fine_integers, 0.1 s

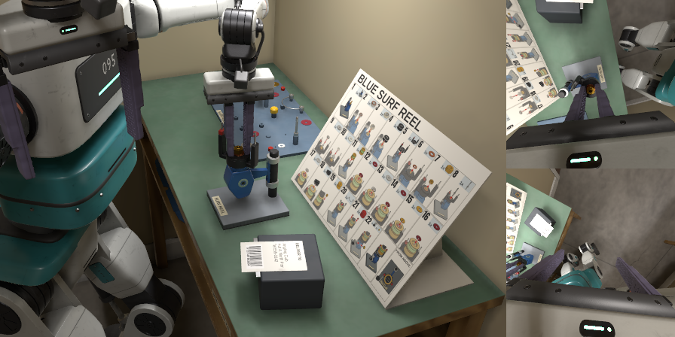R 242 -279 405, 0 0 -100, -63 -78 0, 128. L 335 146 153, -1 1 -100, -91 -41 1, 23. Base. Camera 552 -786 757, -16 81 -56, 98 20 1
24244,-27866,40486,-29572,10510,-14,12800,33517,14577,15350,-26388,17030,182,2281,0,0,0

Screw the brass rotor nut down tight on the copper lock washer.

24287,-27823,40465,-29576,10511,-7,12800,33652,14619,15155,-26315,17090,189,41,0,1,2
